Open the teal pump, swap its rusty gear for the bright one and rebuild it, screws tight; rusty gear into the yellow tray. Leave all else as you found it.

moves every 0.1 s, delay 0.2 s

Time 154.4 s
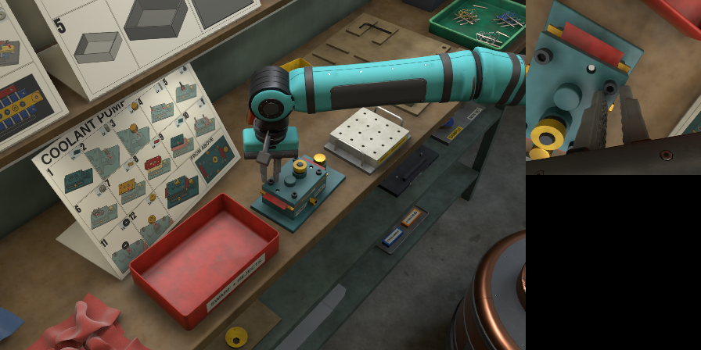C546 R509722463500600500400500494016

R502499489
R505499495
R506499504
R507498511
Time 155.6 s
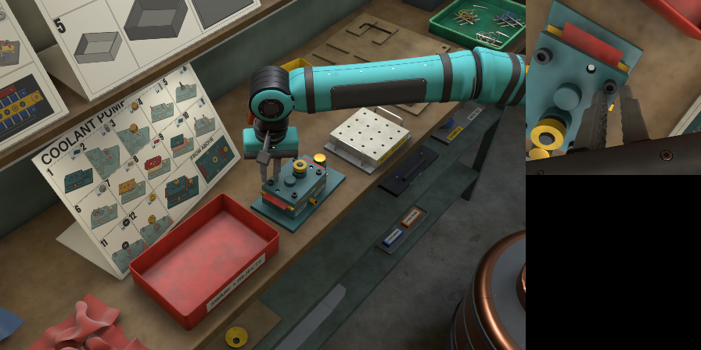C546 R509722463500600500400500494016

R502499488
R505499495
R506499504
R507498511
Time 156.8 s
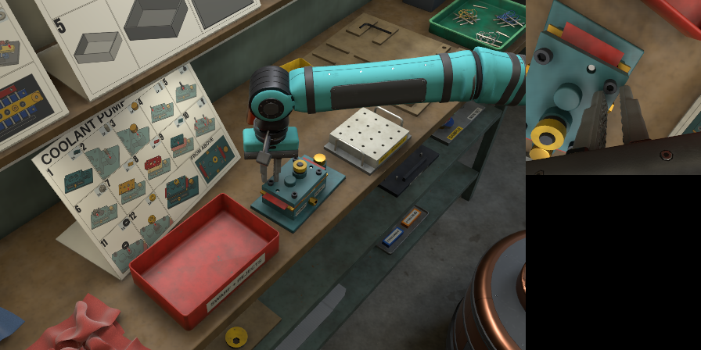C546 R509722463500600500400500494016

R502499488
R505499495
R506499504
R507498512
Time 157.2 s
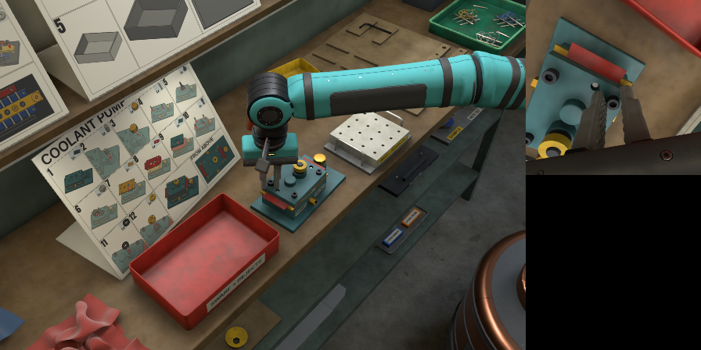C546 R509723458500600501400501494015

R505498516
R503497517
R500497513
R497497508
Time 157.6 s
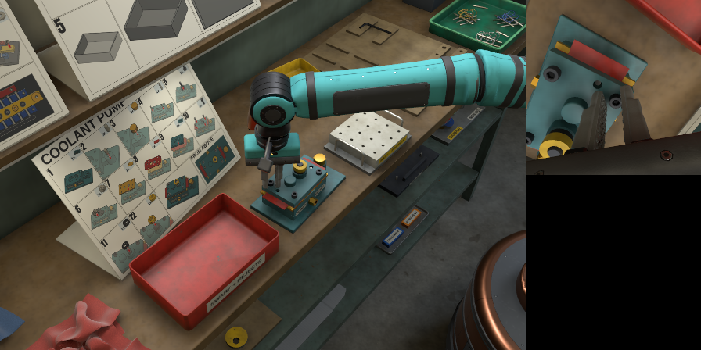C546 R510723461499600500400499494016

R496498498
R496498491
R498499490
hold
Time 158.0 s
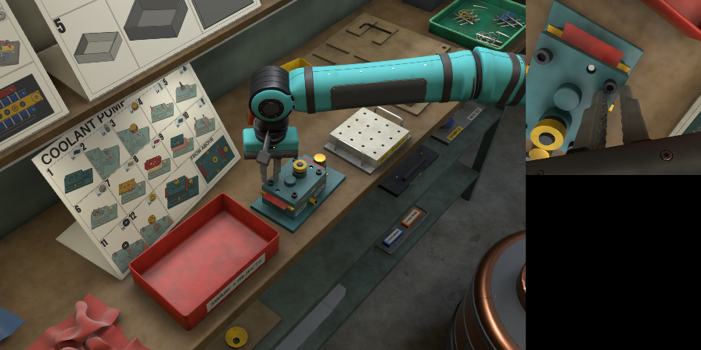C546 R509722463500600500400500494015

hold
hold
hold
R499499493
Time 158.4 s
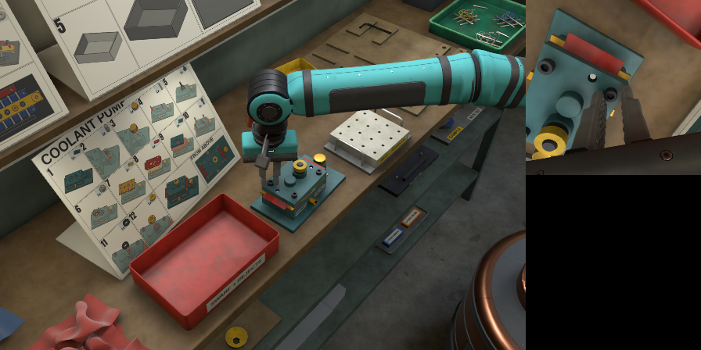C546 R509722461501600501400501494016

R500499488
R502499489
R505500494
R506499503
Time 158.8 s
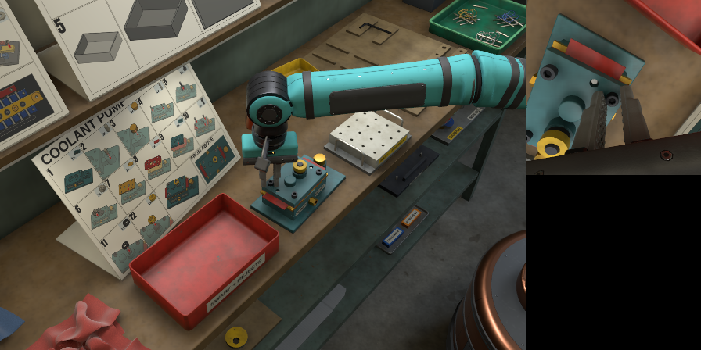C546 R509722459501600501400501494015

R507499510
R505498516
R503498518
R500497513
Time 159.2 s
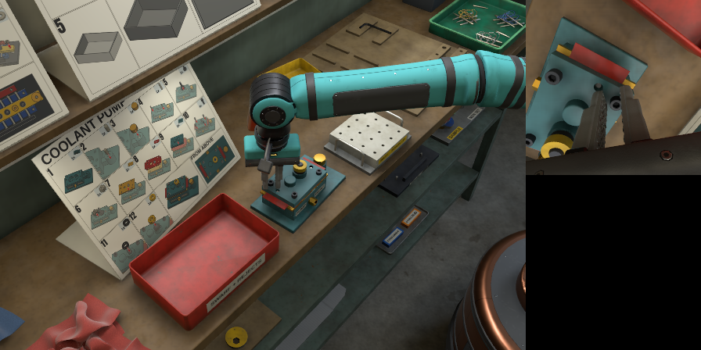C546 R510723460499600500400499493016

R497497507
R496498497
R496499490
R500500490
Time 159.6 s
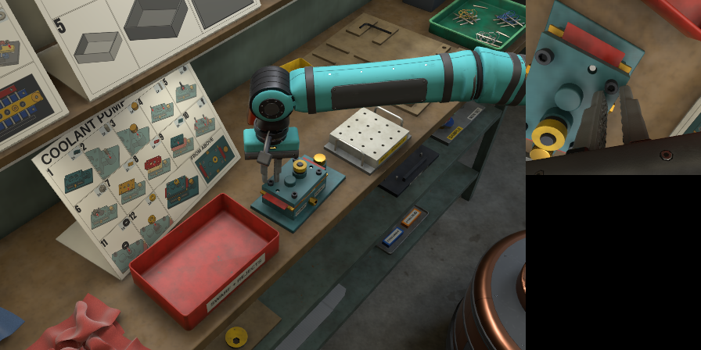C546 R509722463499600500400499494014

R503500492
hold
R503499499499500500485
hold
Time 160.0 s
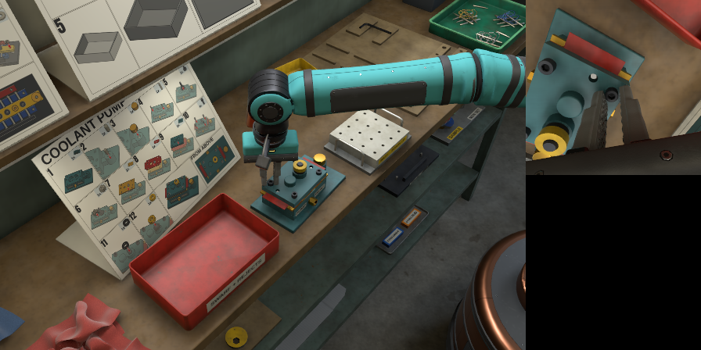C546 R509723461500600501400500494015

hold
hold
R501498501500504501500
R501498501500523501500
R501498501500545500500
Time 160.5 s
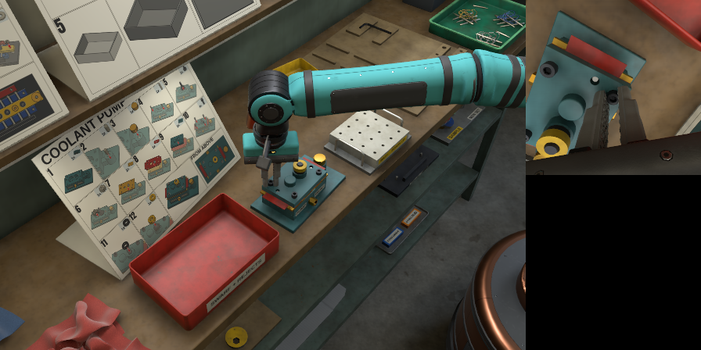C546 R509723460500600500400500494011

R501498500500561500500
R501498500500564500500
R501498500500548500500
R501498501500526500500
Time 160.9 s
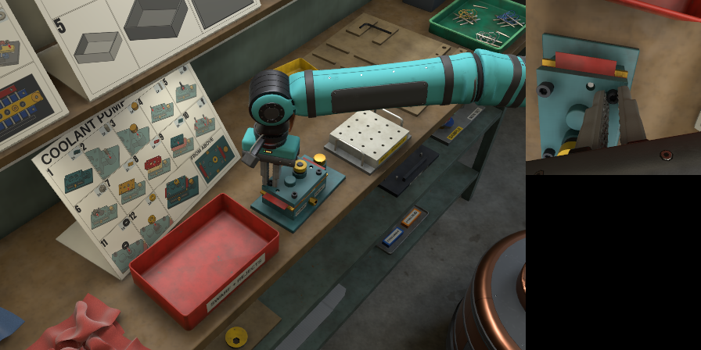C546 R509723461500600500411500546012

hold
R501498501500502500500
hold
R501498501500500500515
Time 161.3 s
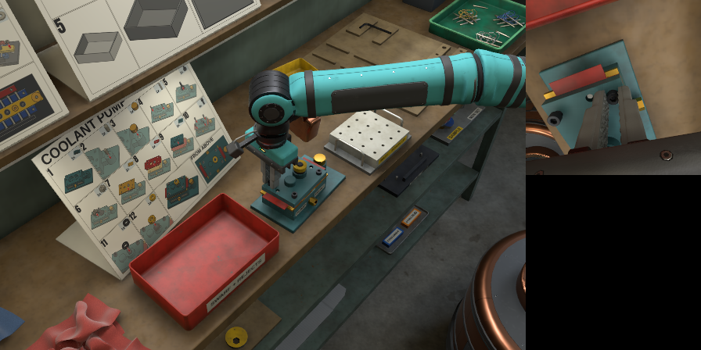C546 R509723460500600500431500572012

R501498501500500500509
hold
R501491500500497500500
R501482500500493500500
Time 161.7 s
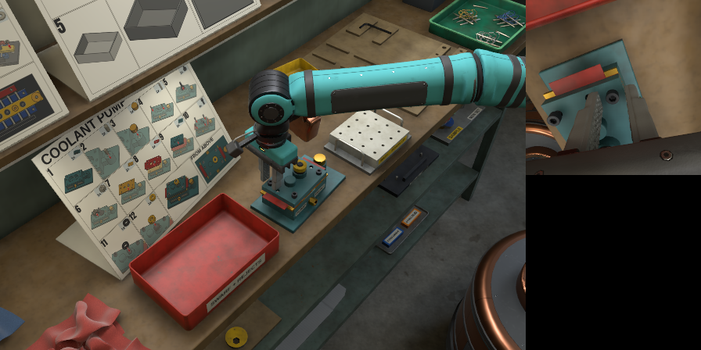C546 R509723461500600500431500572021

R504474498500484500500
R508472496500474500500
R515478490500462501500
R522486484500454501500
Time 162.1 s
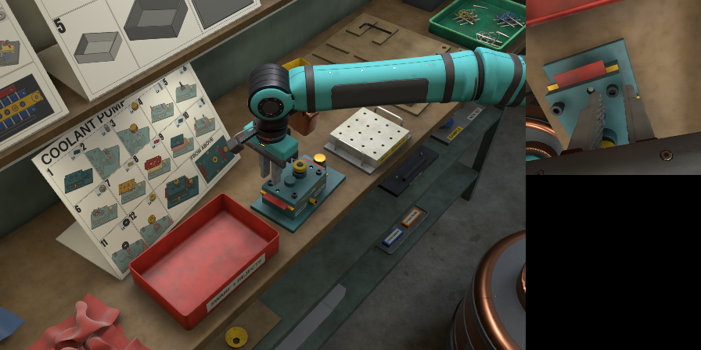C546 R510717460500600500423500563021

R527495480499452500500
R528501479500454500500
R522508484500464500500
R515514489500475500500
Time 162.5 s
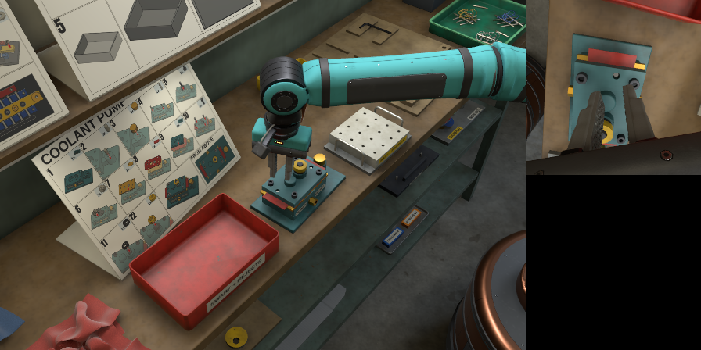C546 R517713455500600500401500514021

R508513496500486500500
hold
R502500500
hold
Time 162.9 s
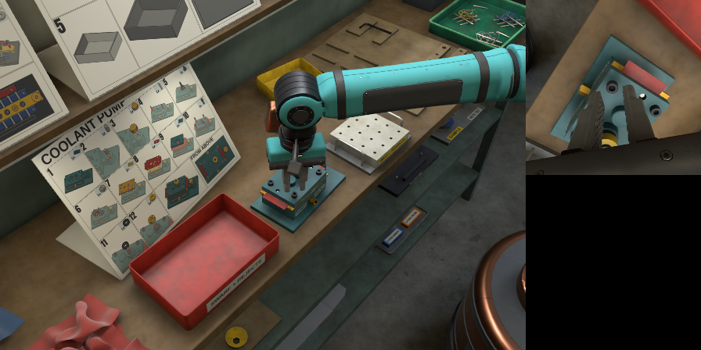C546 R522717451500600500401500483021

hold
R501506500
R501512500
R501514500
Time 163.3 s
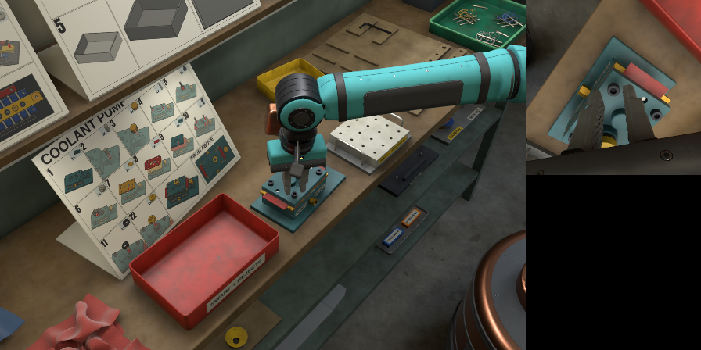C546 R522718451500600500401500483021

R500510500
R498505500
R497501499499500500494
R498499494
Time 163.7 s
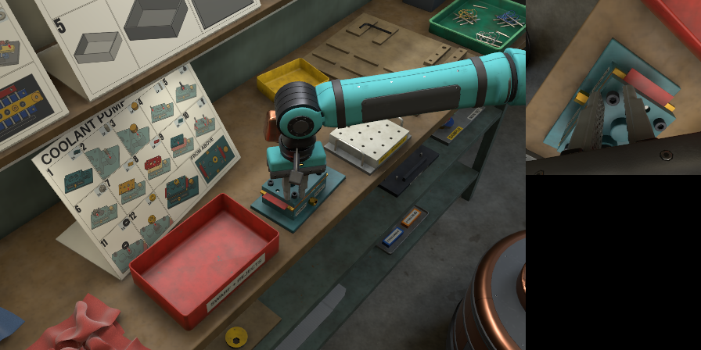C546 R521723450500600500401500483021

R501498490
R503498490500500501500
R505498496
R506498505
